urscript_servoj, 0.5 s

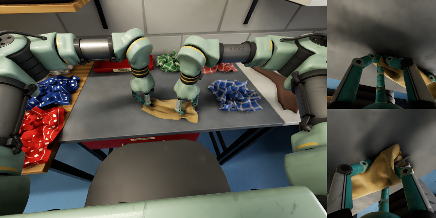R joints 98 33 -95 117 -118 105 36, 430 -119 795, 1 0 -100, -97 -25 -1, 26, tips 0 -33 146, 2 3 136, -13 22 143. L joints 99 20 -95 101 -115 104 9, 468 42 803, 0 0 -100, 77 -64 0, 1, tips 0 9 143, 8 -3 144, -5 -6 143. Torso joints 178. Base. Head -5 51. Camera 101 -7 1207, 62 -5 -78, -8 -100 0
servoj([1.7138, 0.5774, -1.6543, 2.0340, -2.0526, 1.8270, 0.6255]) # right
rq_move(209) # right
set_thumb([0.000, -0.033, 0.146]) # right
set_index([0.002, 0.003, 0.136]) # right
set_middle([-0.013, 0.022, 0.143]) # right
servoj([1.7308, 0.3456, -1.6667, 1.7687, -1.9998, 1.8088, 0.1507]) # left
rq_move(253) # left
set_thumb([0.000, 0.009, 0.143]) # left
set_index([0.008, -0.003, 0.144]) # left
set_middle([-0.005, -0.006, 0.143]) # left
set_torso([0.178])
set_base([0.000, 0.000, 0.0000])
set_head([-0.0817, 0.8970])

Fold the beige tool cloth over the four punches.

servoj([1.7172, 0.5728, -1.6556, 2.0239, -2.0387, 1.8377, 0.6144]) # right
rq_move(129) # right
set_thumb([0.000, -0.038, 0.147]) # right
set_index([0.044, 0.025, 0.147]) # right
set_middle([-0.039, 0.017, 0.147]) # right
servoj([1.7326, 0.3422, -1.6730, 1.7668, -2.0021, 1.8126, 0.1496]) # left
rq_move(216) # left
set_thumb([0.000, -0.012, 0.129]) # left
set_index([-0.019, 0.011, 0.120]) # left
set_middle([0.019, 0.011, 0.121]) # left
